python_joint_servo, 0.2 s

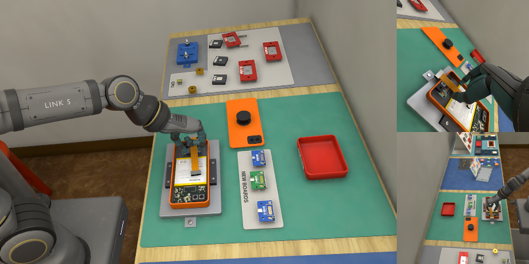R joints -31 -14 5 124 -28 40 49, 386 186 48, 2 0 -100, 100 8 2, 12, tips 13 22 105, 13 57 105, 5 36 62. Torso joints 376. Camera 493 -332 611, -12 70 -70, 99 3 -14
arm.servo_j([-0.541, -0.249, 0.090, 2.164, -0.491, 0.704, 0.850])
arm.gripper.move(0.012)
arm.move_thumb(0.013, 0.022, 0.105)
arm.move_index(0.013, 0.057, 0.105)
arm.move_middle(0.005, 0.036, 0.062)
torso.move(0.376)

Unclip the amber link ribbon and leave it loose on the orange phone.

arm.servo_j([-0.539, -0.243, 0.093, 2.172, -0.499, 0.691, 0.861])
arm.move_thumb(0.013, 0.022, 0.104)
arm.move_index(0.013, 0.057, 0.106)
